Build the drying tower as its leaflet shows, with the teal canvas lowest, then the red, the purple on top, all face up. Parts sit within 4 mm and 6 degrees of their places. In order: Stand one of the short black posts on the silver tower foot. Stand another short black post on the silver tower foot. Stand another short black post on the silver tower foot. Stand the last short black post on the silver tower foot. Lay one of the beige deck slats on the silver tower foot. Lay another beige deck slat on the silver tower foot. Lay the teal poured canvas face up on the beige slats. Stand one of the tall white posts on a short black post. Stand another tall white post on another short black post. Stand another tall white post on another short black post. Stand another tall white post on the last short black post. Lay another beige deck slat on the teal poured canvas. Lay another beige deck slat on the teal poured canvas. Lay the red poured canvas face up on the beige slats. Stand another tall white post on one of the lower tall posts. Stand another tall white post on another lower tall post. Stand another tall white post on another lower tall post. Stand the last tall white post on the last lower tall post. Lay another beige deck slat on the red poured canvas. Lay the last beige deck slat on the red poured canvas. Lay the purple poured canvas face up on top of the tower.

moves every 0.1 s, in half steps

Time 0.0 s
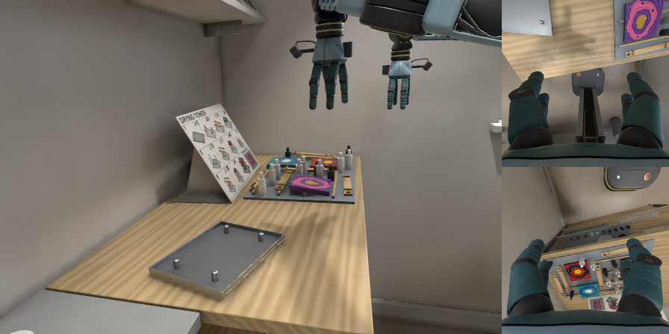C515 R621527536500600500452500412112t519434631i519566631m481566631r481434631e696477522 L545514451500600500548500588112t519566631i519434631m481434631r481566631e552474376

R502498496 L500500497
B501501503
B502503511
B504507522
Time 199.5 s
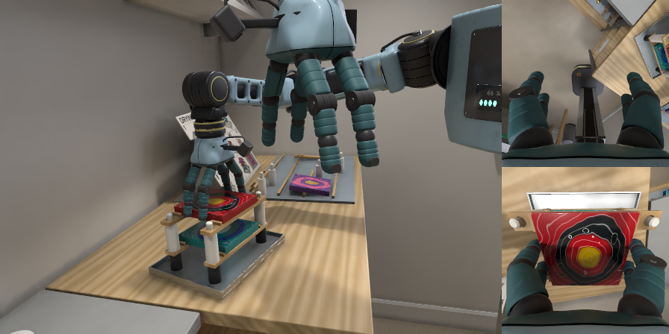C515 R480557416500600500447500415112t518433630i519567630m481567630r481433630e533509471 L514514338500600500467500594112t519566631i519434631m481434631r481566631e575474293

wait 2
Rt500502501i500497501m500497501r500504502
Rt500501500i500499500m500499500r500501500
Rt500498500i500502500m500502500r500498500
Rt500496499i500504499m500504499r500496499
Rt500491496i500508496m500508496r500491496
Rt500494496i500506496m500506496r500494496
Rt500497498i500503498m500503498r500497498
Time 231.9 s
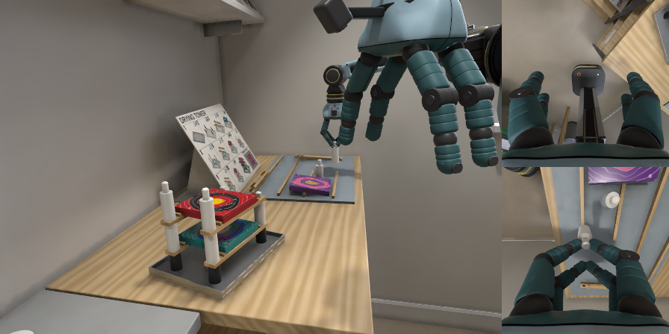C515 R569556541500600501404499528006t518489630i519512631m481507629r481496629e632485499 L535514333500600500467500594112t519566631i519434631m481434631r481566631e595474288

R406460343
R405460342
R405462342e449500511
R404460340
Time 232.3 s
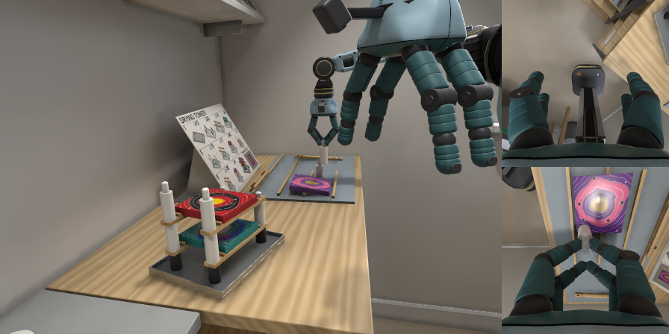C515 R554550518500600501404500528006t518489630i519512631m481507629r481496629e628482499 L535514333500600500467500594112t519566631i519434631m481434631r481566631e595474288

R404460340
R404458340
R405458342
R405458342
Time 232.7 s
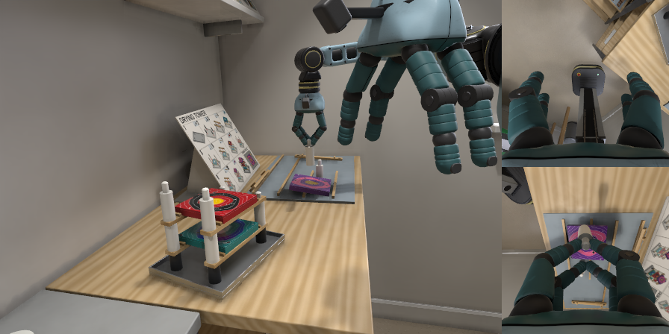C515 R541544497500600501404500528006t518489630i519512631m481507629r481496629e616483501 L535514333500600500467500594112t519566631i519434631m481434631r481566631e595474288

R406456343
R406456343
R406454343
R405458342
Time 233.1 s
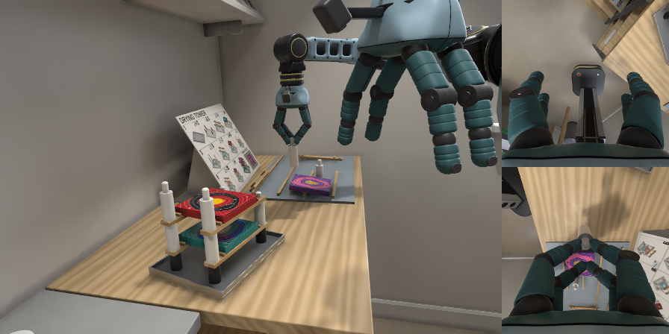C515 R525537471500600500404500528006t518489630i519512631m481507629r481496629e595489499 L535514333500600500467500594112t519566631i519434631m481434631r481566631e595474288

R405462342
R407478345e348548417
R413494350e366540408
R428510374e393524414
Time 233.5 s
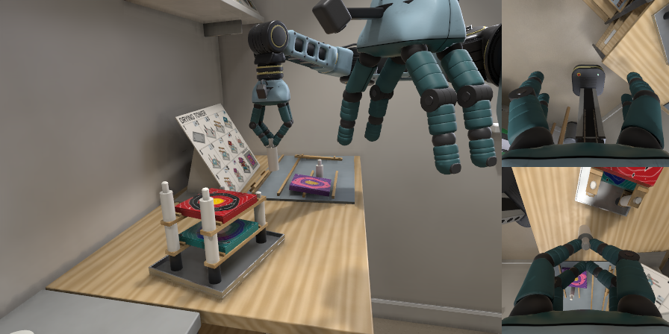C515 R510533447501600500404501528006t518489630i519512631m481507629r481496629e572497488 L535514333500600500467500594112t519566631i519434631m481434631r481566631e596474288

R445516402e423518430
R466514438
hold
hold
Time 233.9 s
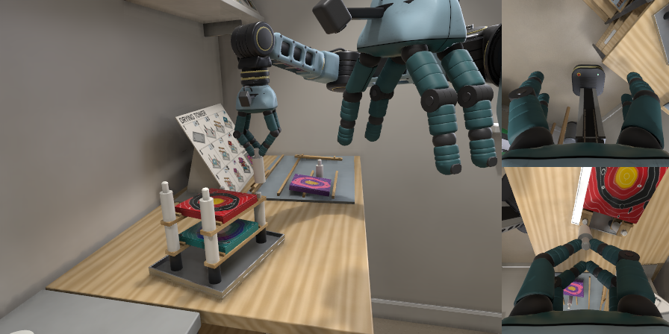C515 R503536435500600500404500528006t518490630i519512631m481507629r481496629e562499480 L535514333500600500467500594112t519566631i519434631m481434631r481566631e596474288

L504498499
hold
Ri500481490r500512493
hold
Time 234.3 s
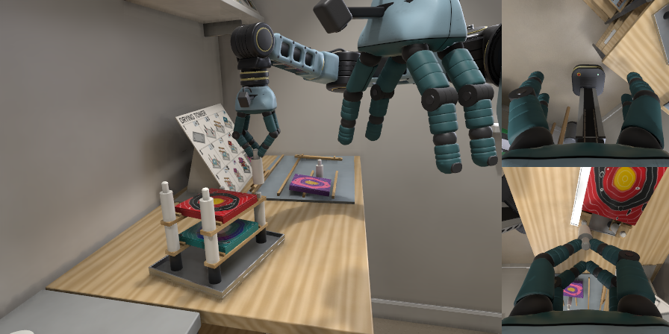C515 R502536435500600500404500528006t518489630i519512631m481507629r481496629e562499479 L535514333500600500467500594112t519566631i519434631m481434631r481566631e596474288

R502500496500502500500
R501502492
R500504490
R501506487
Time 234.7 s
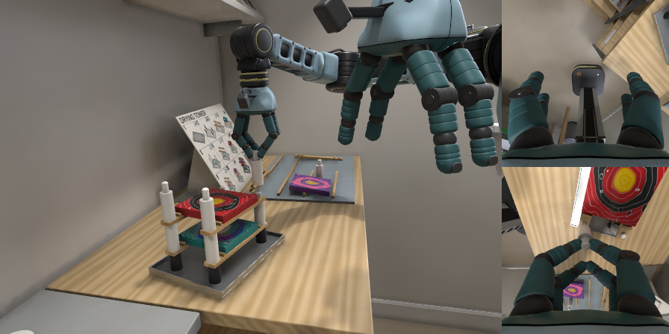C515 R502536434500600500404500529006t518489631i519512631m481507629r481496628e562499479 L535514333500600500467500594112t519566631i519434631m481434631r481566631e596474288

R499508488
R500510490
R501512494
R502512496
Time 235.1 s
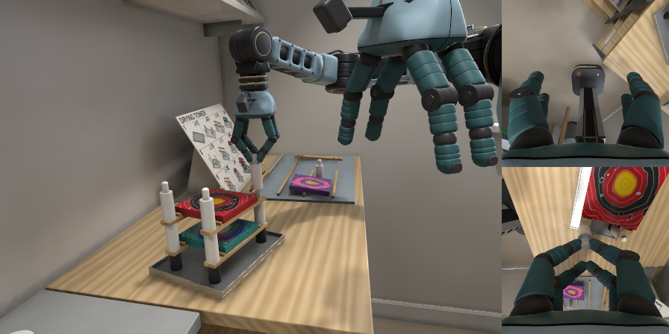C515 R502538432500600500404500529006t518489631i519512631m481507629r481496628e561500478 L535514333500600500467500594112t519566631i519434631m481434631r481566631e596474288

R503512498
R503512498
R503512498
R502514499
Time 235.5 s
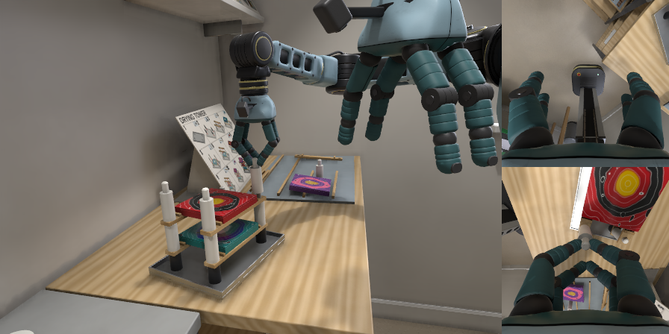C515 R502540432500600500404500529006t518489631i519512631m481507629r481496628e561500478 L535514333500600500467500594112t519566631i519434631m481434631r481566631e596474288

R502514499
R503514500
R504514499
R504512499
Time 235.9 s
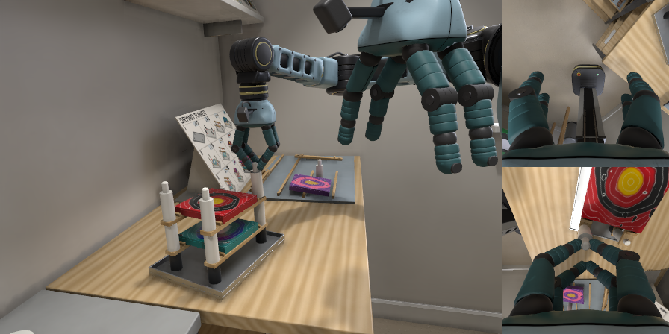C515 R502543432500600500404500529006t518489631i519512631m481507629r481496628e562501478 L535514333500600500467500594112t519566631i519434631m481434631r481566631e596474288

R503508498
hold
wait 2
Rt500509496i500486493m500490495r500509495
Rt500503499i500495498m500497498r500503498
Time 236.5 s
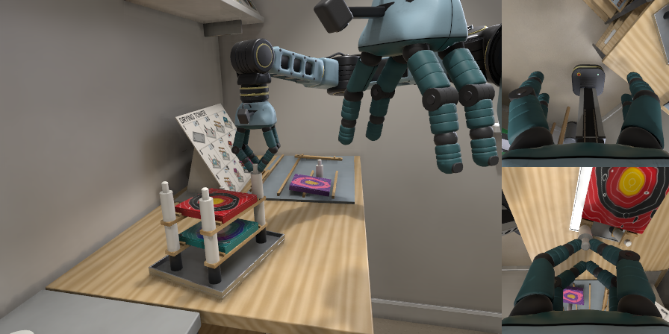C515 R502543432500600500404500529006t518489630i519512630m481507629r481495629e562501479 L535514333500600500467500594112t519566631i519434631m481434631r481566631e596474288

Rt500499500i500501500m500501500r500499500
Rt500497500i500503500m500503500r500497500
Rt500495500i500505500m500505500r500495500
Rt500491500i500509500m500509501r500489501
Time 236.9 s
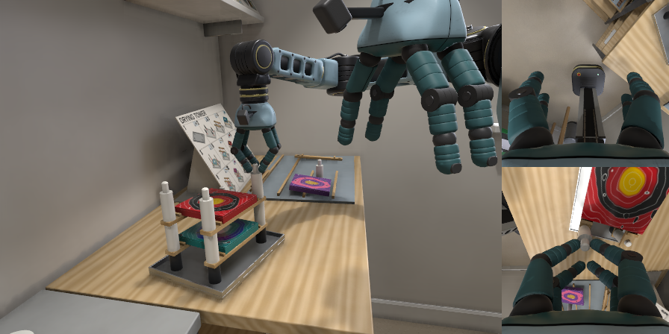C515 R501544432500600500404500529014t518485631i519516630m481511629r481492629e562501479 L535514333500600500467500594112t519566631i519434631m481434631r481566631e596474288

Rt500491500i500506500m500509501r500489502
Rt500495501m500508502r500490502
R504494499t500499500m500505501
R503474500t500501500i500500501
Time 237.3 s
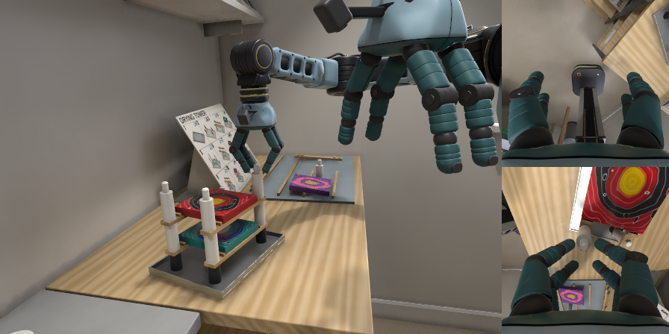C515 R502543432500600500404500529026t518479631i519520630m481519631r481481631e562501479 L535514333500600500467500594112t519566631i519434631m481434631r481566631e596474288

R505452504
R515436521
R528436546
R543458575t500504499i500494498m500494499r500506499
